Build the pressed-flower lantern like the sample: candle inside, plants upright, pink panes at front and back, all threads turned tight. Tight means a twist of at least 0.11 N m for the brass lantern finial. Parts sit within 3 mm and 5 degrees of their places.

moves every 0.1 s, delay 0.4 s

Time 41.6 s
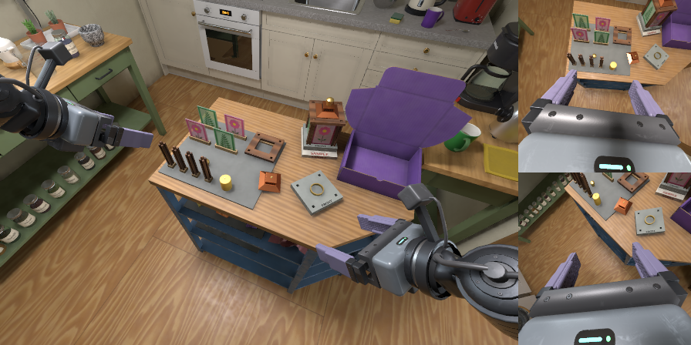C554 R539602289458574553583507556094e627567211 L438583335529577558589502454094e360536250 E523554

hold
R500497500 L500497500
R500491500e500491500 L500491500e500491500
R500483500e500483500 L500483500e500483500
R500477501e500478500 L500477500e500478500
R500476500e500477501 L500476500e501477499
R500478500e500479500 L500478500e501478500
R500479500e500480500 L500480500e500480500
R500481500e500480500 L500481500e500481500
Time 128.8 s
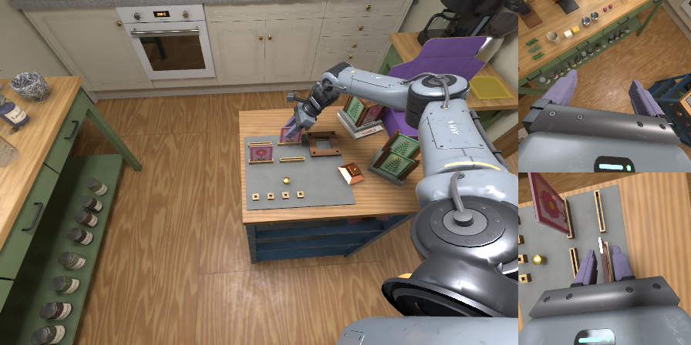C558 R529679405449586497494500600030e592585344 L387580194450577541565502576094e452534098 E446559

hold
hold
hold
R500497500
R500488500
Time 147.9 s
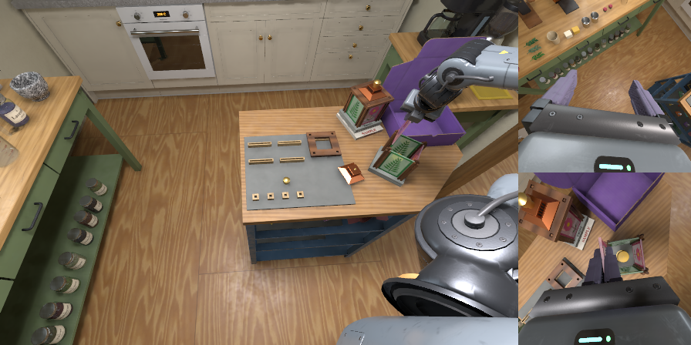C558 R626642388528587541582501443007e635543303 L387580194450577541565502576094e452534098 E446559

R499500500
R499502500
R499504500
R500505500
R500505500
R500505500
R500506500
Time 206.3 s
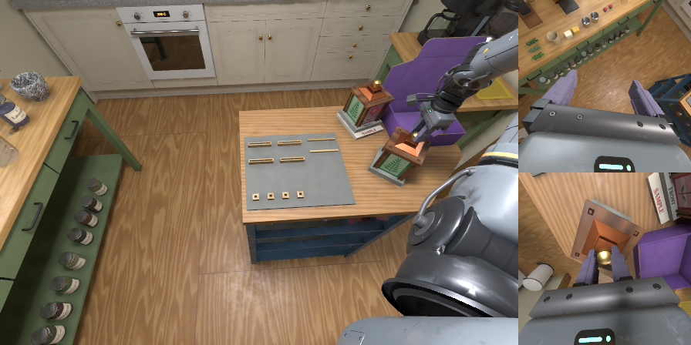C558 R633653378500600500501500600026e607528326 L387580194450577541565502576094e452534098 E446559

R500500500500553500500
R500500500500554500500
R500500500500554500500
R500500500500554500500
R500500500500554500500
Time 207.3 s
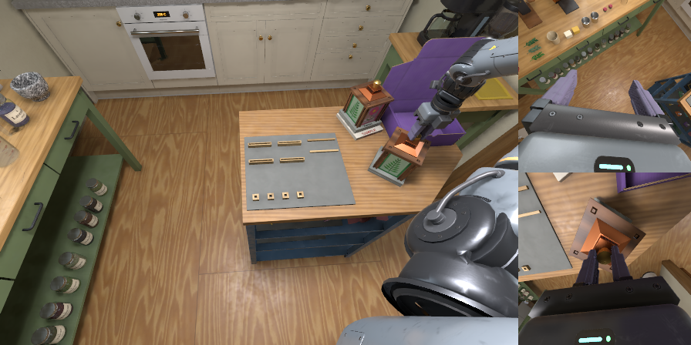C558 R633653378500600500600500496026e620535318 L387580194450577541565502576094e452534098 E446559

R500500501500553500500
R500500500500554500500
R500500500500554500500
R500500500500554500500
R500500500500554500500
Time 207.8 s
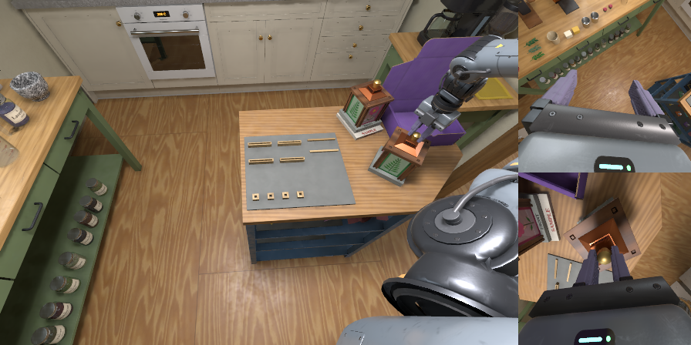C558 R633653378500600500548500412026e626541315 L387580194450577541565502576094e452534098 E446559

R500500500500554500500e507514496
R500500500500554500500
R500500500500554500500
R500500500500554500500
R500500501500554500500
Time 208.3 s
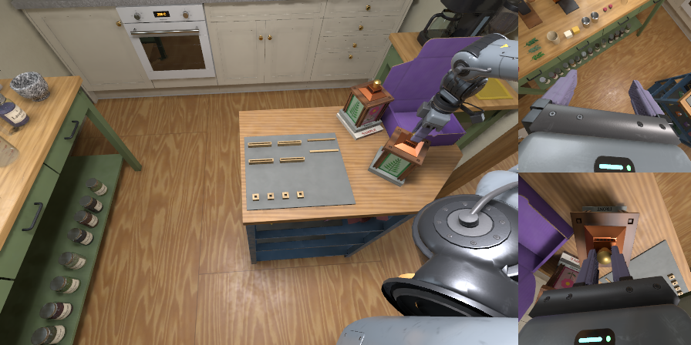C558 R633653378500600500449500414026e631547312 L387580194450577541565502576094e452534098 E446559

R500500501500554500500e504515498
R500500500500554500500
R500500500500550500500
R500500500500531500500
R500500500500511500500
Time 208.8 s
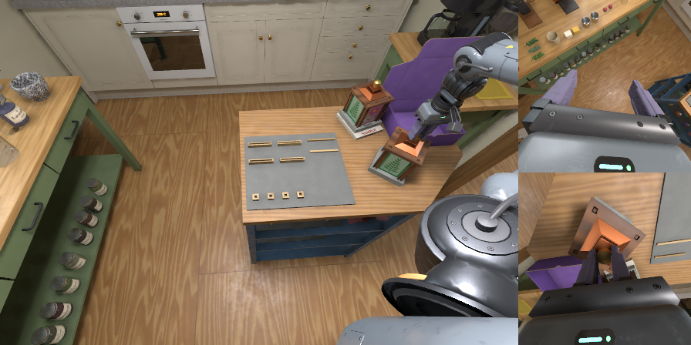C558 R633653378500600500400500501026e634554310 L387580194450577541565502576094e452534098 E446559

R500500500500503500500
hold
hold
R500500500500497500500
R500500500500494500524
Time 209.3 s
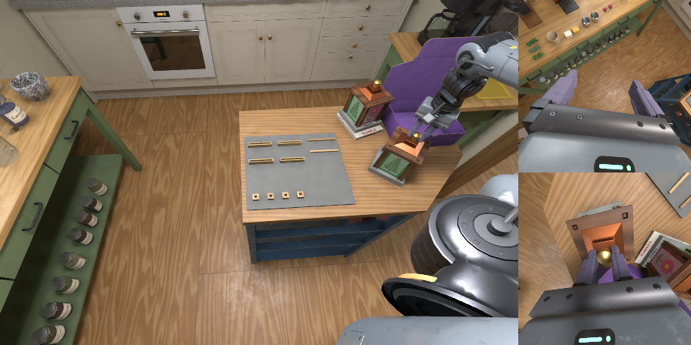C558 R633653378500600500422500563026e635559309 L387580194450577541565502576094e452534098 E446559

R500500500500495500500
hold
hold
hold
hold
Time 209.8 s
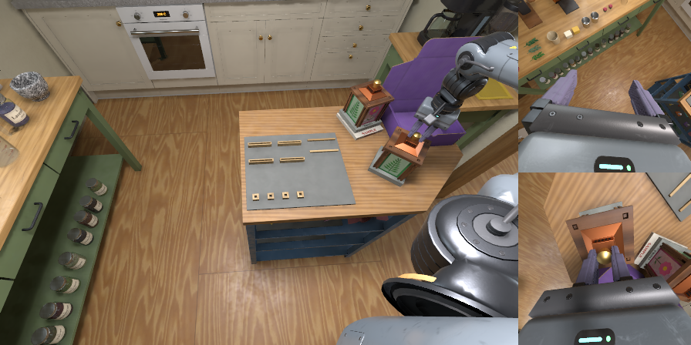C558 R633653378500600500419500559026e635558309 L387580194450577541565502576094e452534098 E446559

R500499500500500500540
R500492500500500500540
R500484500500499500530e499486498
R498480497500497500500e498480498
R496480493500494500500e500480493
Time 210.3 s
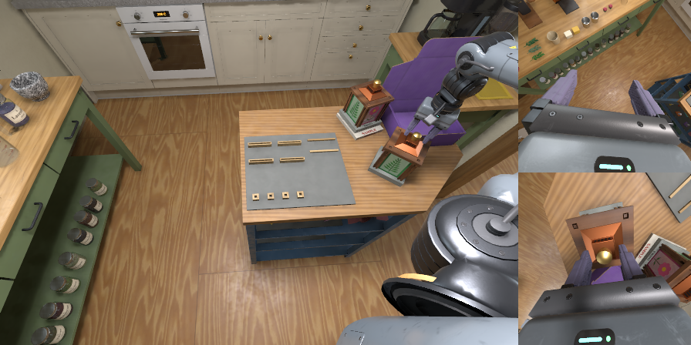C558 R633653378500600500419500558056e635558309 L387580194450577541565502576094e452534098 E446559

R493483488500490500500e502482489
R491485484500487500500e502481487
R490486484499486500500e501480487
R490486485500486500500e500483489
R492488488500491501500
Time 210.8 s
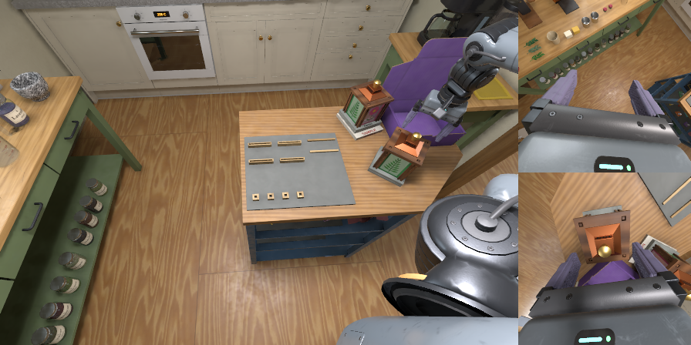C558 R632644376500600500415500553093e635551307 L387580194450577541565502576094e452534098 E446559

R495490491500495501500
R497494496
R499498499
hold
hold
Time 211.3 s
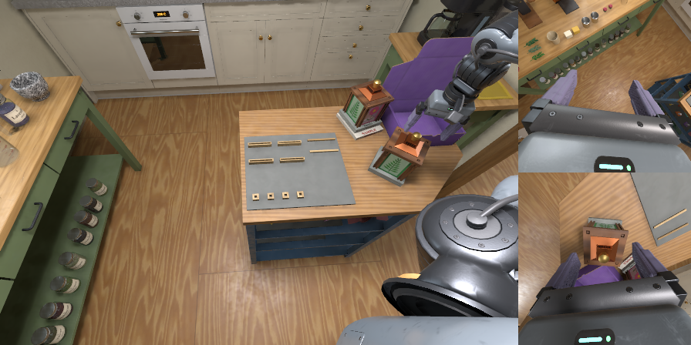C558 R627636368500600500405500533093e636542299 L387580194450577541565502576094e452534098 E446559

hold
hold
hold
hold
hold
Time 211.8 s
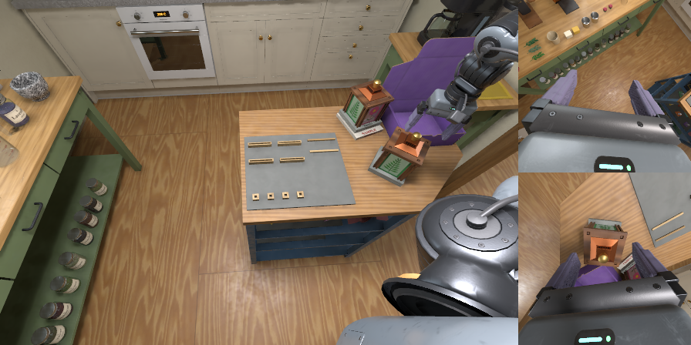C558 R626635367500600500405500531093e636541298 L387580194450577541565502576094e452534098 E446559

hold
hold
hold
hold
hold
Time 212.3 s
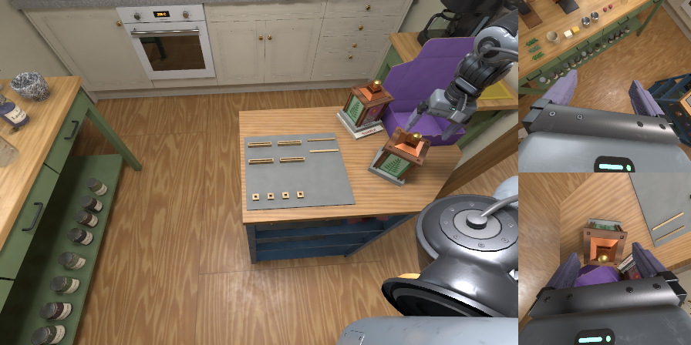C558 R626635367500600500405500532093e636541298 L387580194450577541565502576094e452534098 E446559

done
